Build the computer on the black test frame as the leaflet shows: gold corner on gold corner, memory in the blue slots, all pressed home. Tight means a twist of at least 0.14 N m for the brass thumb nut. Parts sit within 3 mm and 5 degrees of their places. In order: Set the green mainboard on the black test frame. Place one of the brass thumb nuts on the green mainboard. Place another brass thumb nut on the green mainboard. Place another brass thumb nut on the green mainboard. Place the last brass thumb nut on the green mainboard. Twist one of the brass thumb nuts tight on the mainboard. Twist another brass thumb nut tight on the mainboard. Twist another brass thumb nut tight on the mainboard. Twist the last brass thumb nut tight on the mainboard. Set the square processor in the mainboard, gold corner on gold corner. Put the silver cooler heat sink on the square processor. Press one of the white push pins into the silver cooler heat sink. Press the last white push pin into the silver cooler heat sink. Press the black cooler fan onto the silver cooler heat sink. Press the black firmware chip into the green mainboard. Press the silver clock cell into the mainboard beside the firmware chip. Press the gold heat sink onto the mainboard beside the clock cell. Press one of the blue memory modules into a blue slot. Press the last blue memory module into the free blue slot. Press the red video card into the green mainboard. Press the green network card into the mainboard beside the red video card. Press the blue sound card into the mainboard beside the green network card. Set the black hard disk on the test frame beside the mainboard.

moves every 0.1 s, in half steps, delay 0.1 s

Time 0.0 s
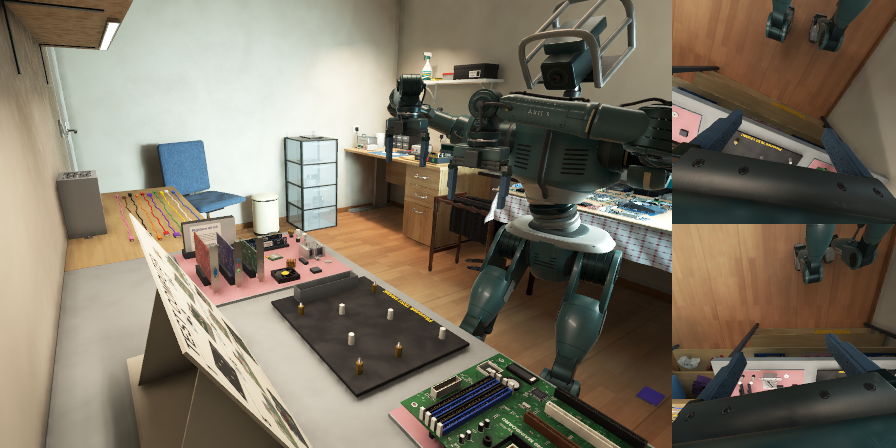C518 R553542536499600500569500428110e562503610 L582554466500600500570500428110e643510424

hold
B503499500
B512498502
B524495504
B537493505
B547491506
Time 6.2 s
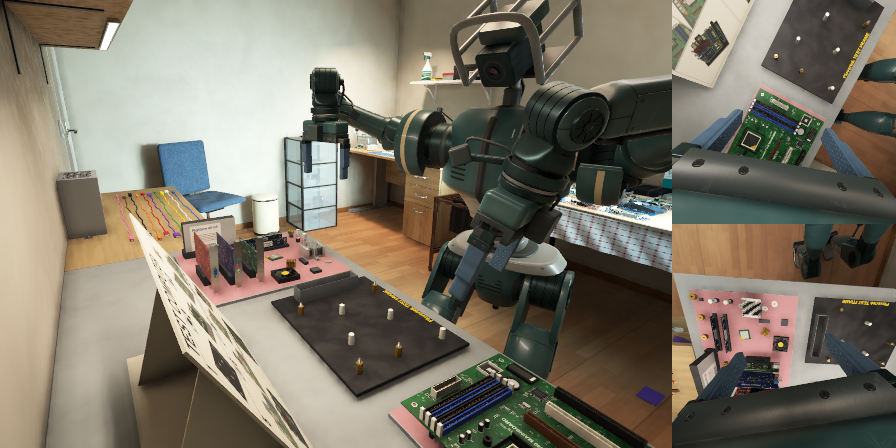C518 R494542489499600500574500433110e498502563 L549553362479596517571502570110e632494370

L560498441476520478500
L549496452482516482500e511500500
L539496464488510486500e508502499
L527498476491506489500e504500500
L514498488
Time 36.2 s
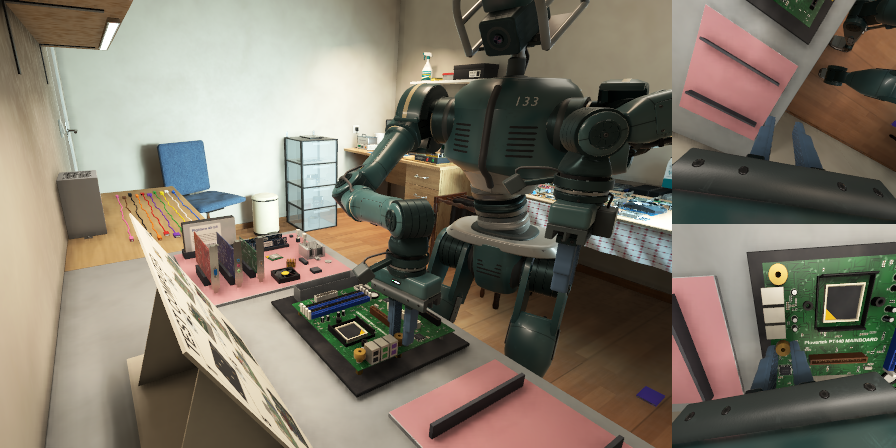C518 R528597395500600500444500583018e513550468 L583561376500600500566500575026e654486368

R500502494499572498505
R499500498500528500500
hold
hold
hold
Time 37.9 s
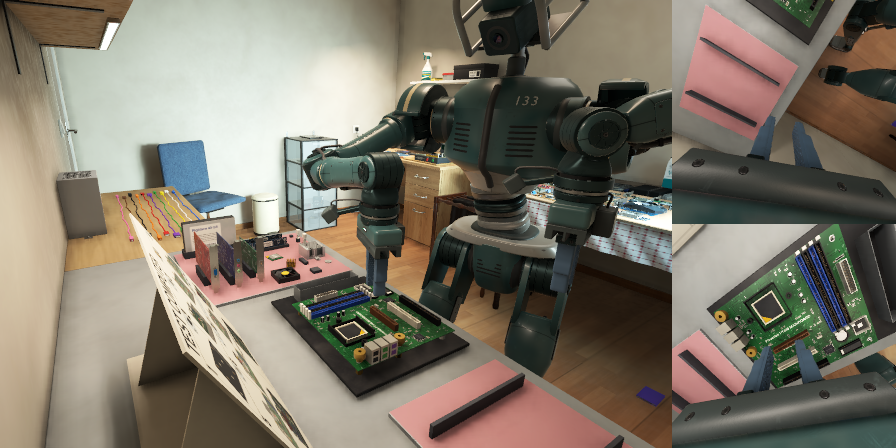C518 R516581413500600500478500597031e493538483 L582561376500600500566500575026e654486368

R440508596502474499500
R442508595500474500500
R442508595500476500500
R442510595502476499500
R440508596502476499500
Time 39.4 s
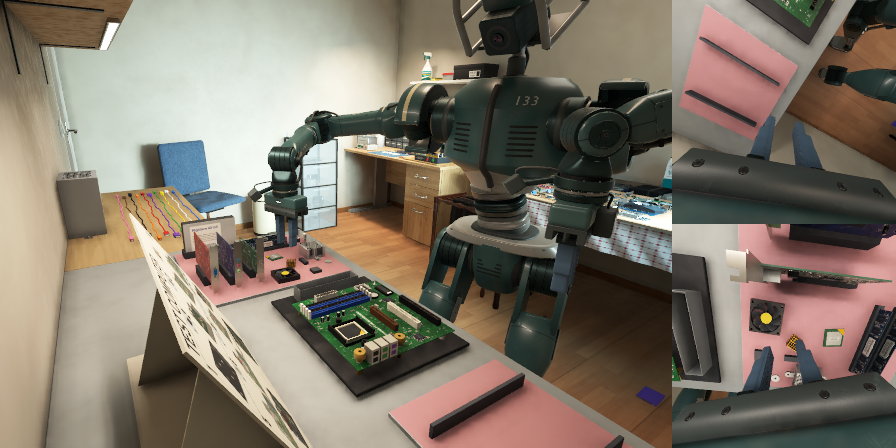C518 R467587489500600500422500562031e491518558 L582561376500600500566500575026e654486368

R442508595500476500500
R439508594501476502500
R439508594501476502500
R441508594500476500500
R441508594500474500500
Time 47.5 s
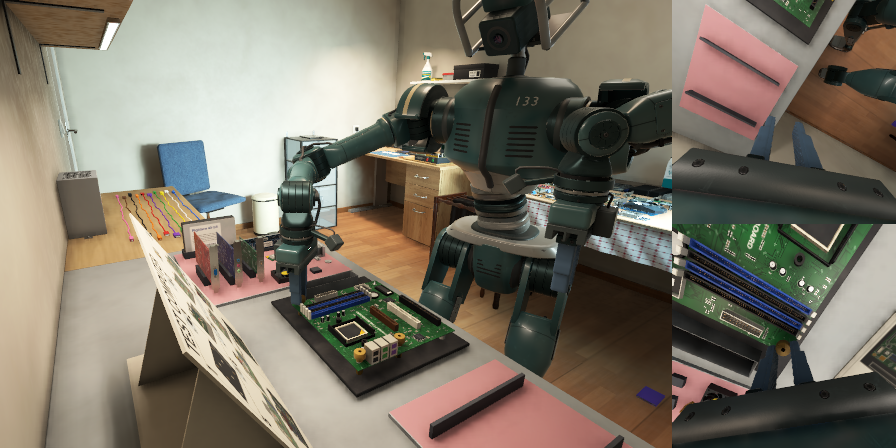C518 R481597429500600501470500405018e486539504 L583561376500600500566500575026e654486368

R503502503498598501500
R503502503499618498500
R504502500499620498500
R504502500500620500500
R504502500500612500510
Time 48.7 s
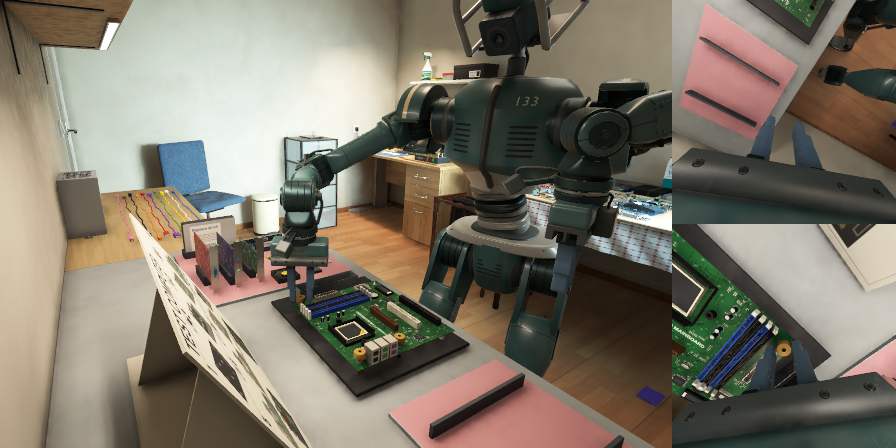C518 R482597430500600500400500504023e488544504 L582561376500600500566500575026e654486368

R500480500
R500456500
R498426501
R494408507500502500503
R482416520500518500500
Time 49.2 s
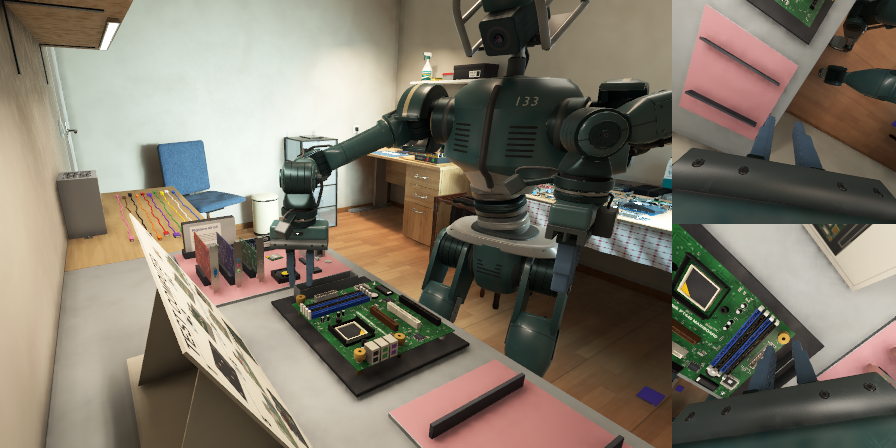C518 R482585430500600500400500504024e486541504 L582561376500600500566500575026e654486368

R470438536500538500500
R459466552502554499500e487474547
R452482561502564499500e489478557
R449492566500570500500
R448496567500570500500
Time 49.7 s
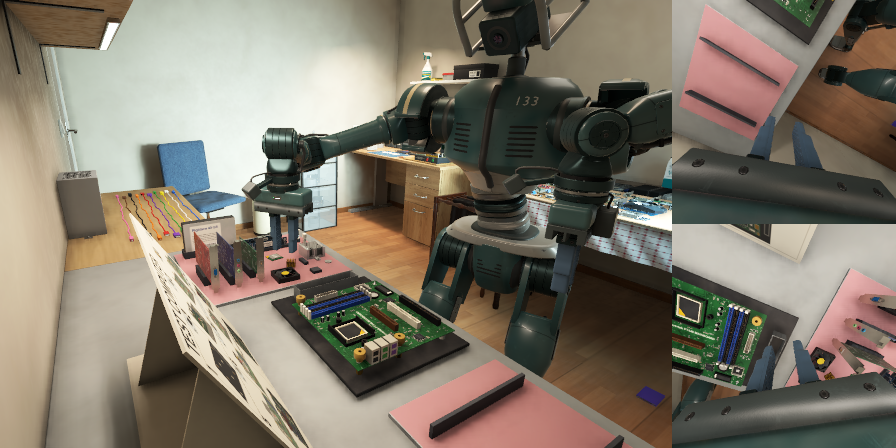C518 R472573442500600500411500546026e483533513 L583562376500600500566500575026e654486368

R448496567500570500500
R446496568500570500500
R446494568500570500500
R446494568500570500500
R448496567502568499500
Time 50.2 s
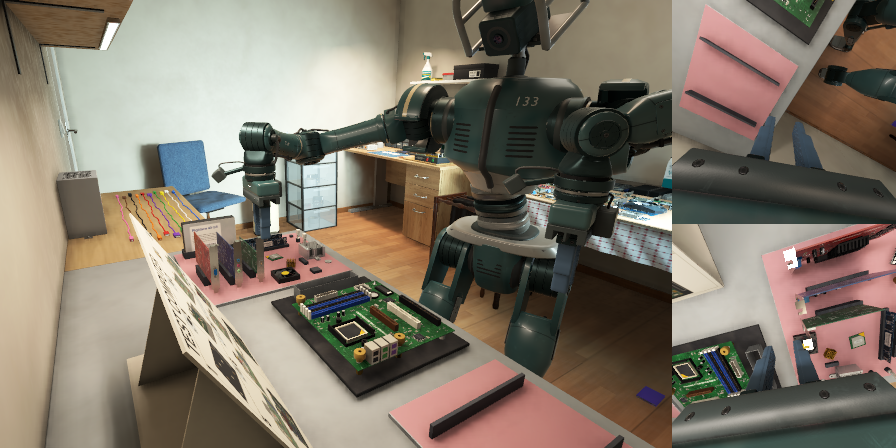C518 R457571460500600500458500591026e482531528 L582561376500600500566500575026e654486368

R448496567500568500500
R446494568500570500500
R446494568500570500500
R446494568503568501500
R446494568503568501500
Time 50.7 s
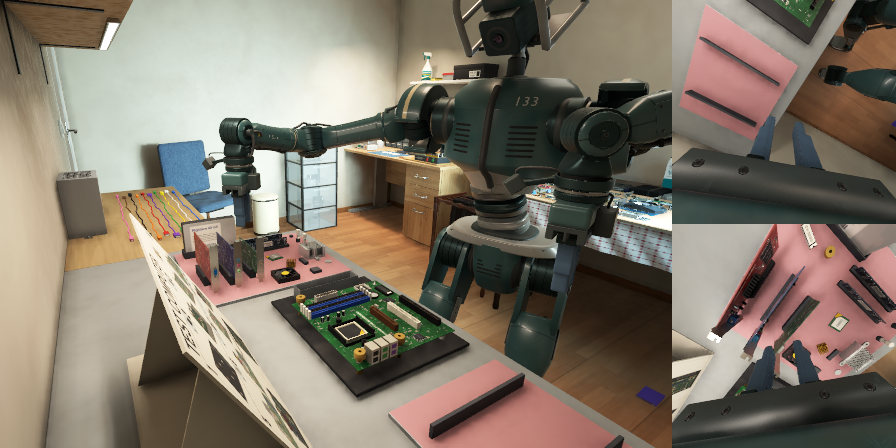C518 R443570478500600500521500598026e484528539 L583561376500600500566500575026e654486368

R448494567500570500500
R448496567500570500500
R450502562501568502500
R454512556501564502500
R466542542500546500500
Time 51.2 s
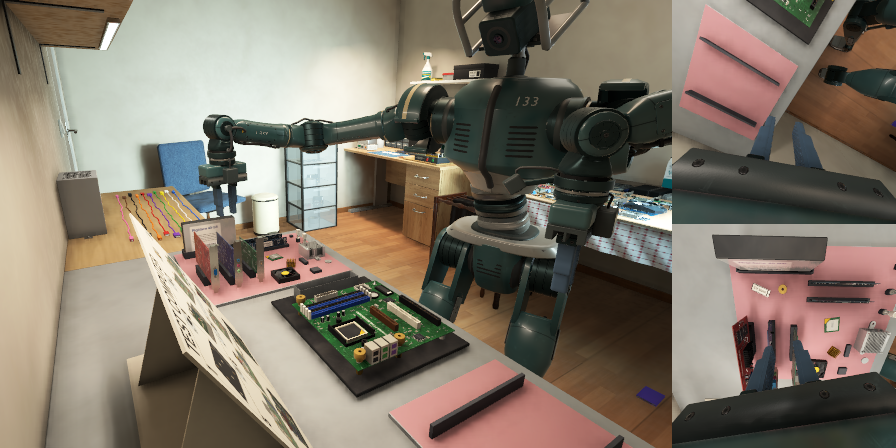C518 R429569496500600500575500566026e485525544 L583561376500600500566500575026e654486368

R477574529500526500500
R489596515
R495598504
R500580500
R502554499
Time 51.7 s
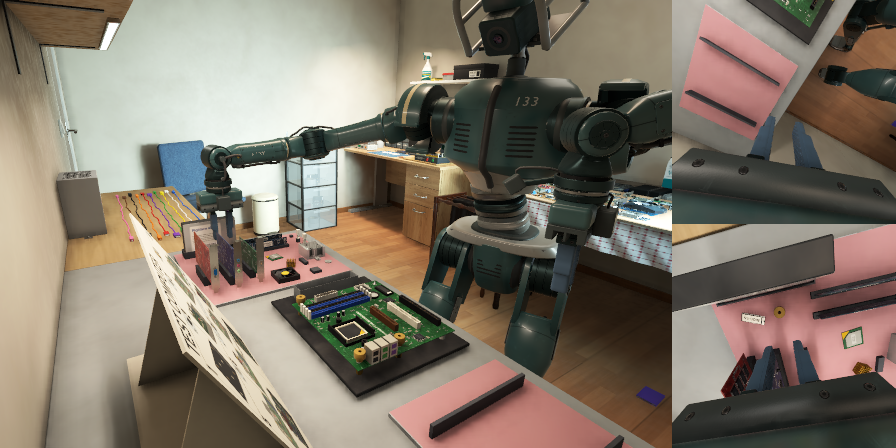C518 R424590501500600500585500552026e486530543 L582561376500600500566500575026e654486368

R500526500
R500508500
hold
hold
R492508516
R483516533
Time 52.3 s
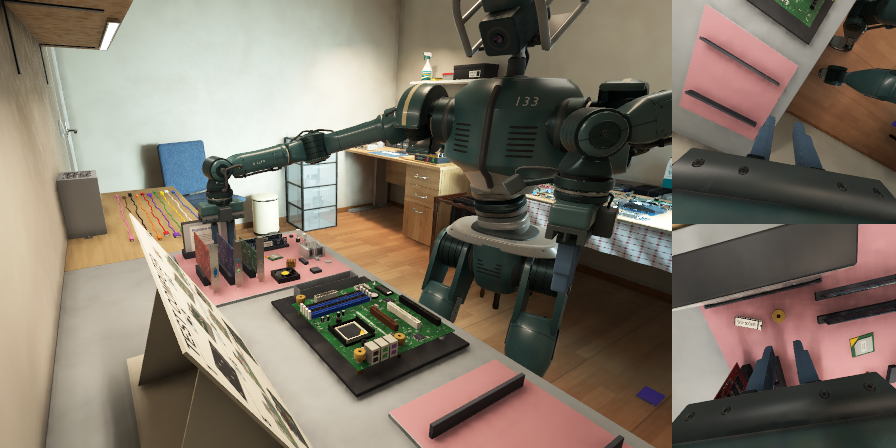C518 R425596501500600500585500552026e486532543 L583561376500600500566500575026e654486368

R478524541
R477528540
R485528526
R495522509
R500512500
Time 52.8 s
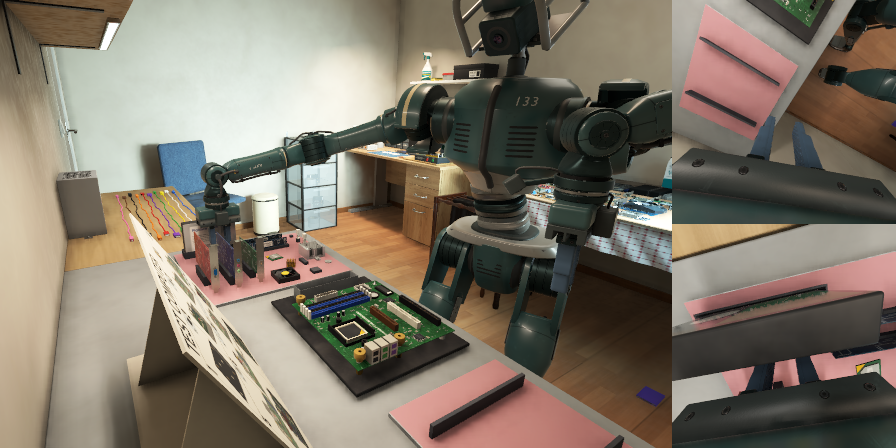C518 R420602510500600500585500552026e486534541 L582561376500600500566500575026e654486368

R500504500
hold
R500500500500500500485
hold
hold
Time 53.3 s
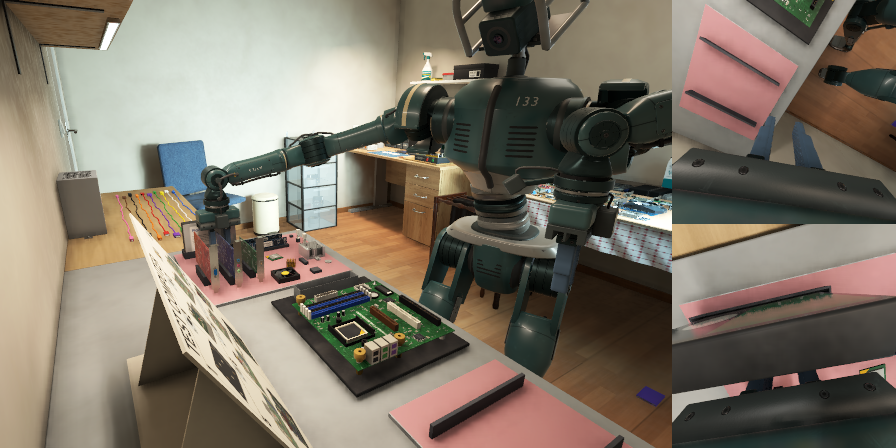C518 R420603510500600500585500552024e487534541 L582561376500600500566500575026e654486368

hold
hold
hold
R500478500500500500504 L481508501500490500500
R500452500 L458516504500480500500
R498422501 L430526509500470500500
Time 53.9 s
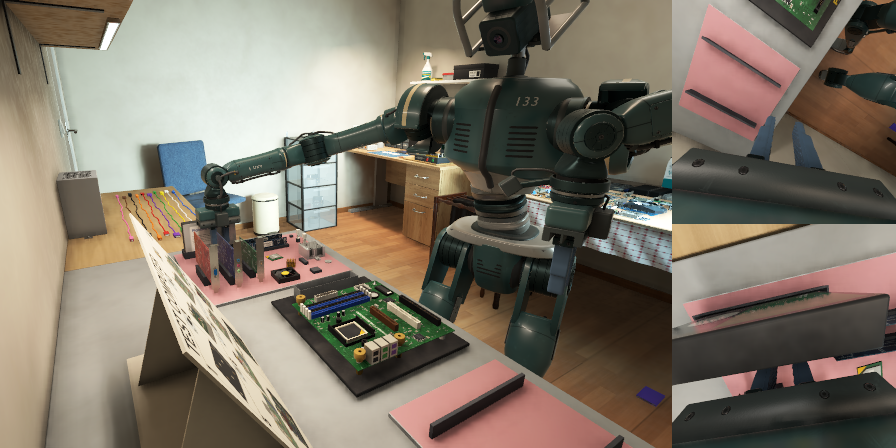C518 R420600510500600500585500552019e487534541 L580563376500600500562500579026e653486368

R502404499 L411534511500462500500
R513406495500490500500 L401540513500458500500
R525422487500476500500 L399540512498456501500
R533452480499456498500 L397538512498454501500
R538480478499438498500 L397540512498454501500e394524526
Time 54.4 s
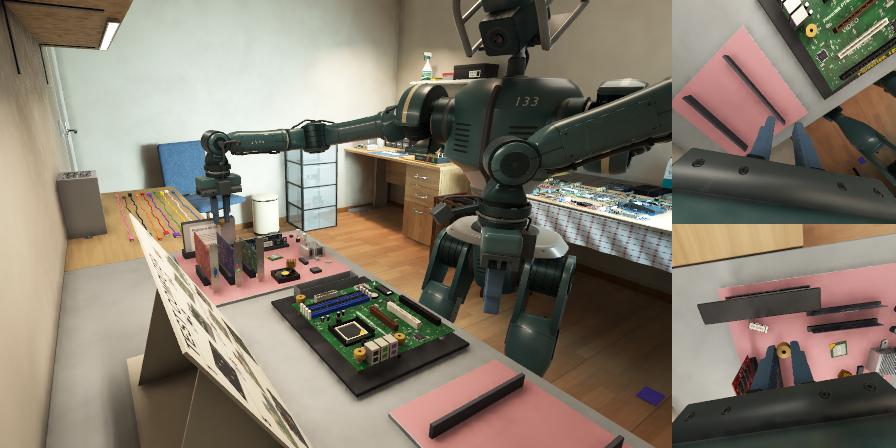C518 R422580509499600500581501559019e487526548 L558571378501600500534500594026e627488367

R544500475501430497500 L397540512498456501500e399528533
R549506473500428500500 L399540512499456503500e403538538
R553508472500428500500 L396540510499454503500e404546546
R553506472499428498500 L396538510498454501500
R552506470499428498500 L399538512498456501500
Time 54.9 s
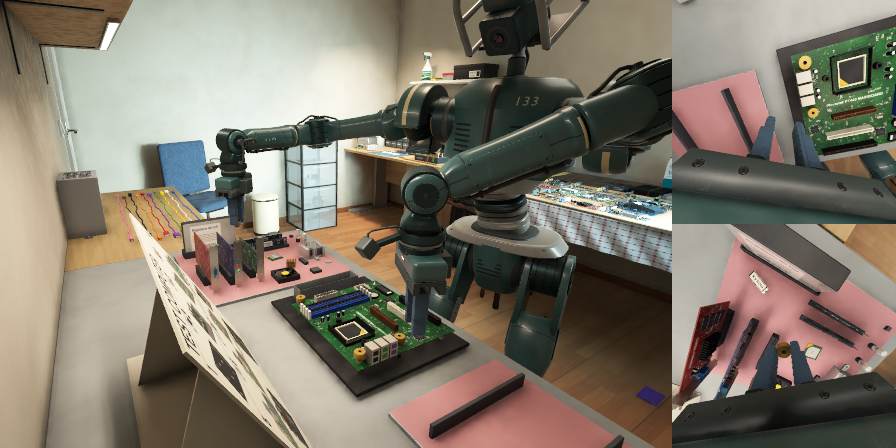C518 R436578501499600500524500597019e489523553 L528583381501600500488500599026e600497376

R551508472499430498500 L404536509498458501500
R551508472499430498500 L423528508499468503500
R551506470499428498500 L448520504499478503500
R552506470500428500500 L474510500498488501500
R553506472500428500500
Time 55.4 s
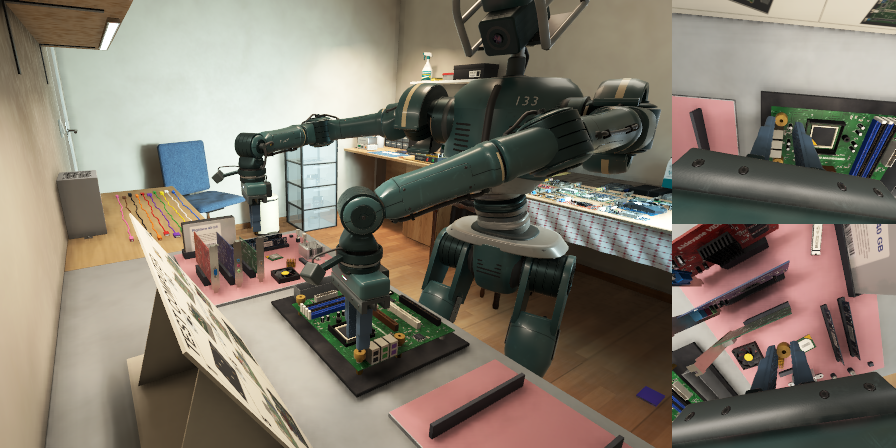C518 R449580493500600500459500591019e490522556 L508590383500600500460500592026e580512393

R551506472497428499500
R551506472497430499500
R551506470500430500500
R551506470500428500500
R551506470499428498500
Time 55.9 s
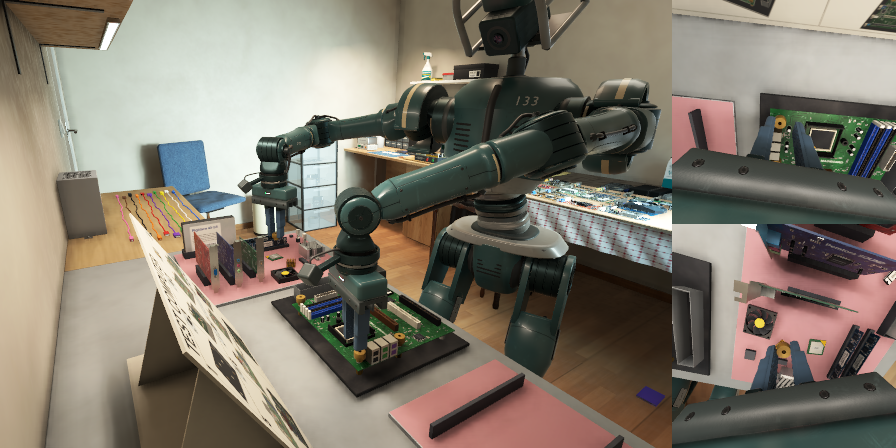C518 R463582486499600500411499546019e490522556 L508590383500600499459501591026e579513395

R553508472499428498500
R551508472500428500500
R551506472500430500500
R551506470499430498500
R551506470497428499500
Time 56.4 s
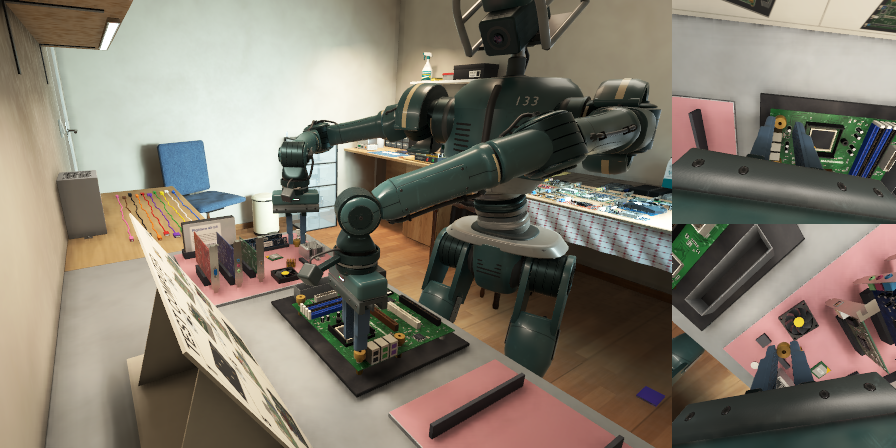C518 R477584478500600500402500482019e489526553 L508590383500600499459501591026e579513394

R551506470498428501500
R551506470500428500500
R551506470500428500500
R553506472499428498500
R551506472500428500500
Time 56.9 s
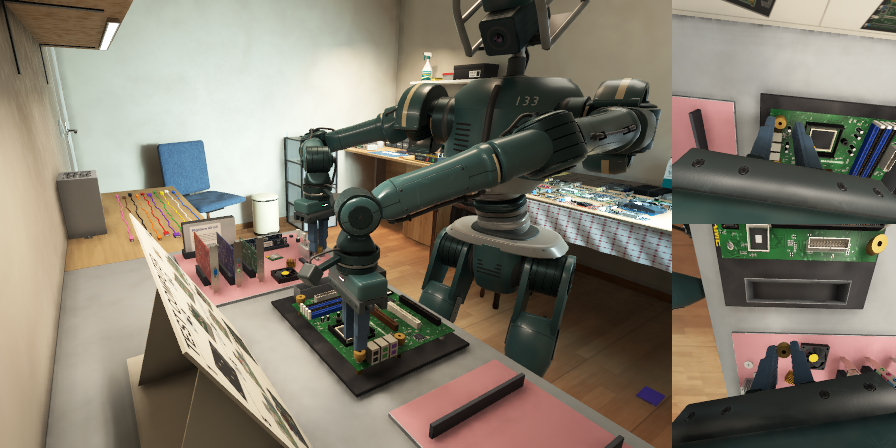C518 R491585471500600500434500425019e488531546 L508590383500600499459501591026e579513394

R551506472500428500500e492516464
R551506470498430501500
R551506470497430499500
R551508472499428498500
R551506472500428500500
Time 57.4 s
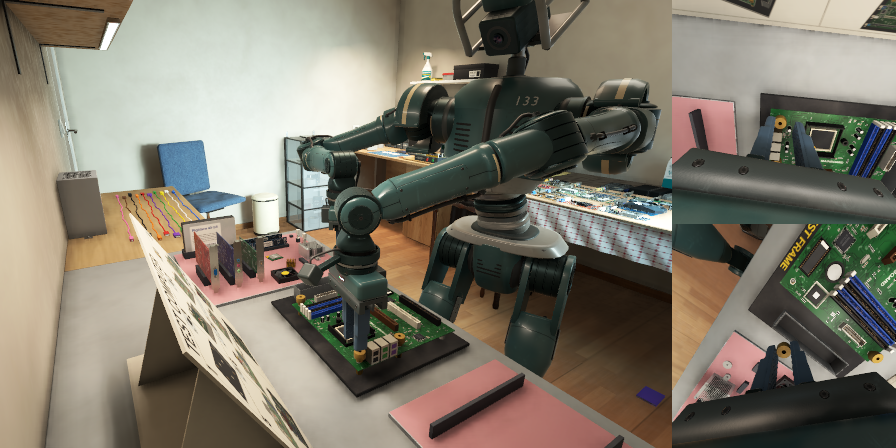C518 R505587463500600500495500400019e486537537 L508590383500600499459501591026e579513394

R551506470500428500500
R551506470500428500500
R549506471498430501500
R548506474498434501500
R537506480500446500500
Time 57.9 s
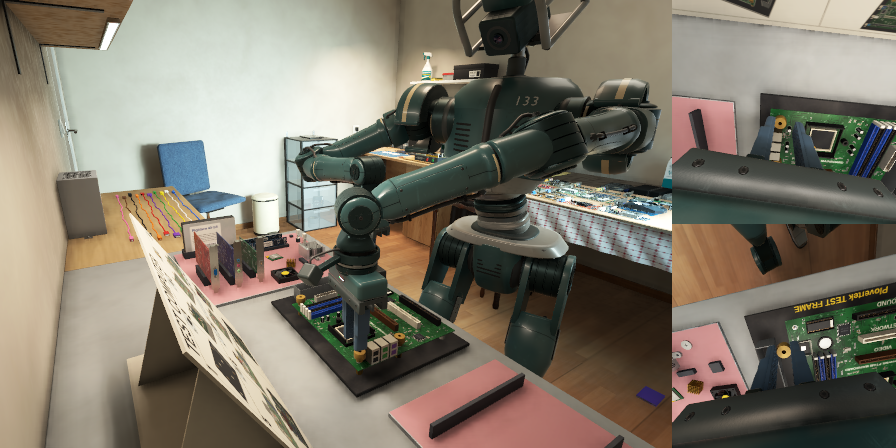C518 R518589456500600500557500418019e486542524 L508590383500600499459501591026e579513394

R527504487500462500500
R512502493500482500500
hold
R500498500
hold
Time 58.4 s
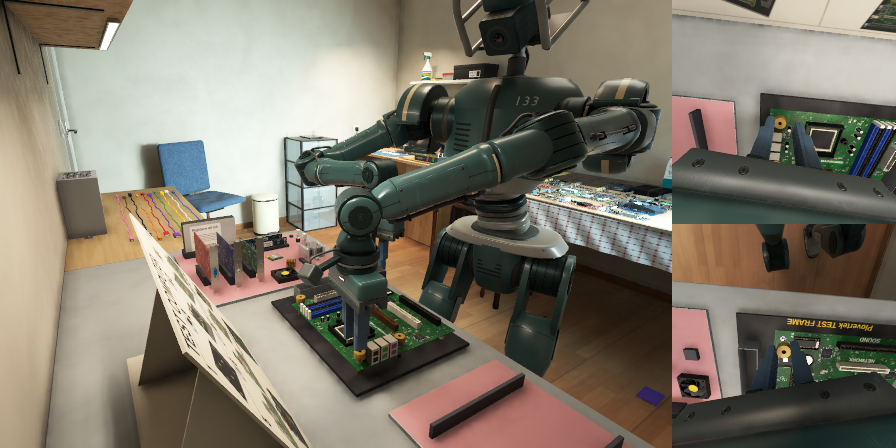C518 R523590453500600500575500434019e486543518 L508590383500600499459501591026e579513394

R500502500
R497520499
R497536499
R498536501
R500526500
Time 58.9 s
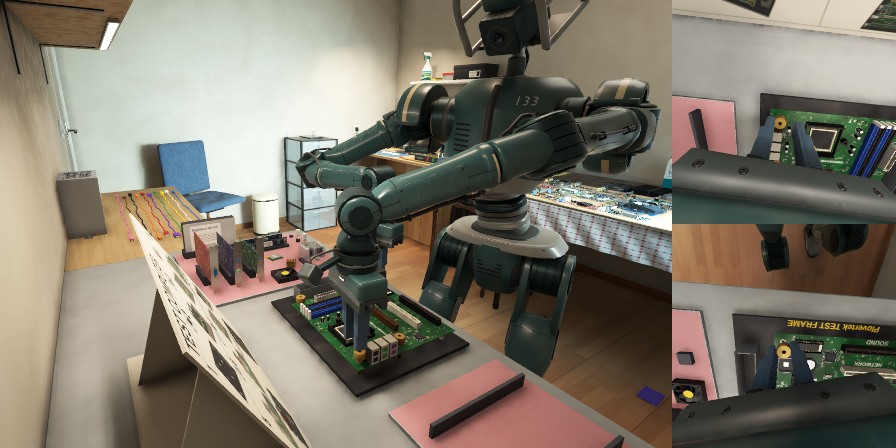C518 R523595453500600500574500433019e487544518 L508590383500600499459501591026e579513394

R500514500
hold
hold
R501504497500546500500 L505508496502500499500
R501504497500594500500 L508516494
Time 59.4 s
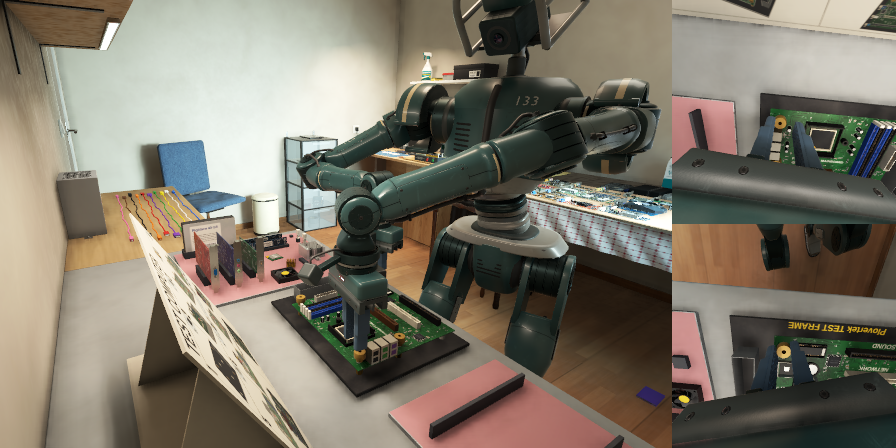C518 R523597453500600500572500431018e487545519 L508590383500600499459501591026e579513394

R501504497500616500500 L507522495
R501504497499618498500 L502522499
R501504497499620498500 L500520500
R501504497499620498500 L500516500501494502497
R501502497500620500500 L501510497501462502500
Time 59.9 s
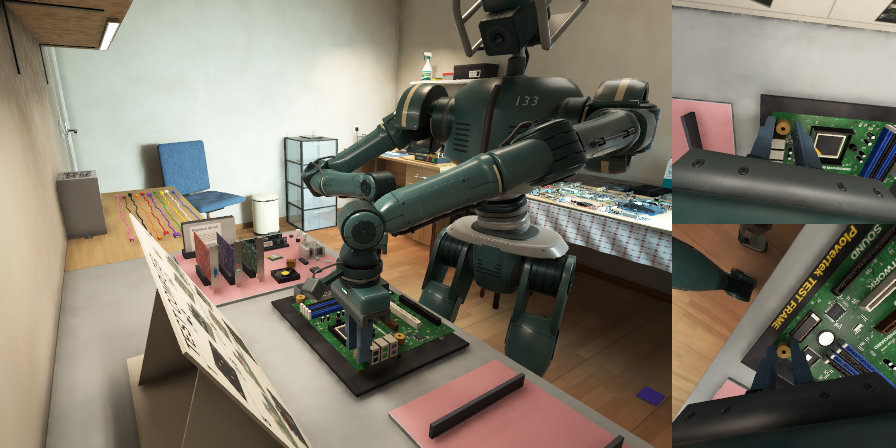C518 R523597453500600500476500403018e491551520 L509595382500600500459500591026e579516394

R501502497500618500500 L501504497500444500489
R501502497500618500500e510516502 L498500501500500500500
R501502497499618498500e505508502 L498500501500574500500
R501502497499618498500e503504501 L499500503500612500500
R501502497499620498500e504504500 L499500503500604500504
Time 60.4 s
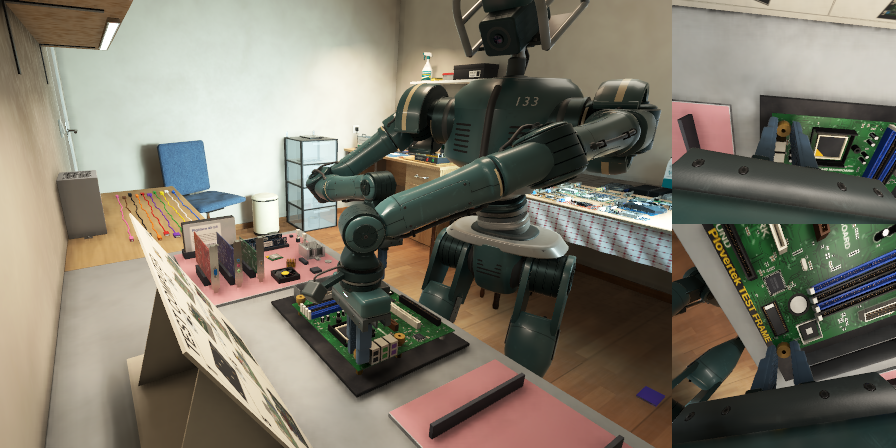C518 R523597454500600500403500474018e494556521 L509596382500600500471500596019e579517394

R501502497500620500500e500498500 L498500501500524500500
R501502497499618498500e502500499 L499500498500434500500
R501502497499618498500e500500500 L500500496500388500500
R501502497499620498500e502502499 L500500496500396500490
R501502497499618498500e501500497 L501500497500478500500
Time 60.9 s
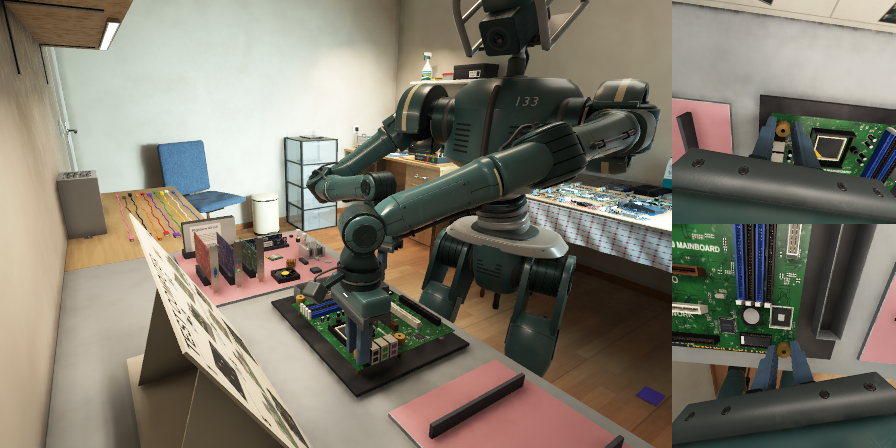C518 R523597453500600500432500573018e494556521 L509596382500600500449500586023e579517394

R501502497502602499510e501502497 L499500503500566500500
R501502497500526500504 L499500503500612500500
R501502497500444500500 L499500503500604500504
R500500500500402500500 L500500500500522500500
R497500499499392498500 L501500497500434500500
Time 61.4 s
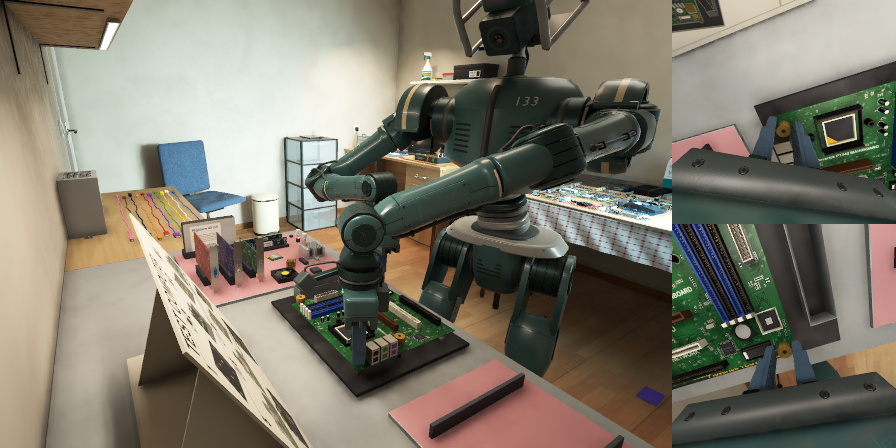C518 R523597453500600500450500587023e493555520 L509596382500600500502500600023e579518394

R499498498497390499500 L503500497500388500500
R500498500498390501500 L501500497500396500490
R501500502500392500500 L500500500500478500500
R501500502500392500500 L499500503500566500500
R500500500500390500500 L499500503500612500500
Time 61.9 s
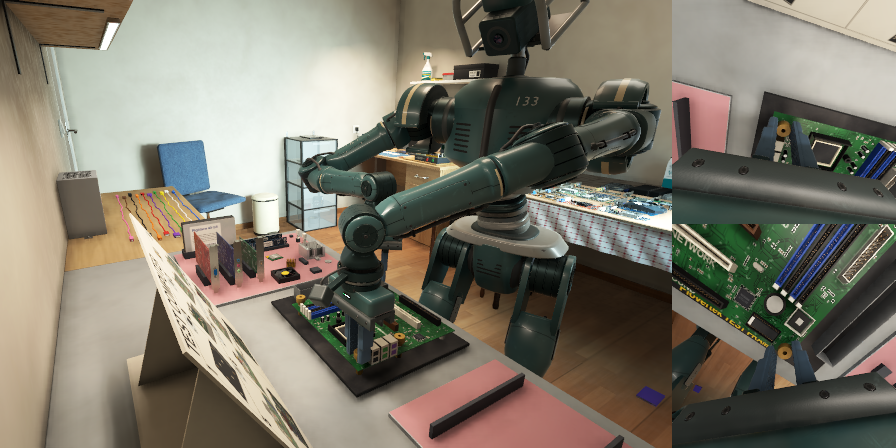C518 R523597453500600500400500505022e489548519 L509596382500600500451500587019e580517394

R498500501498392501500 L499500503500604500504
R498500501500392500500 L500500500500524500500e499492503
R500500500500390500500 L499500498500434500500
R500500500499390498500 L501500497500388500500
R500500500499392498500 L501502497500396500490
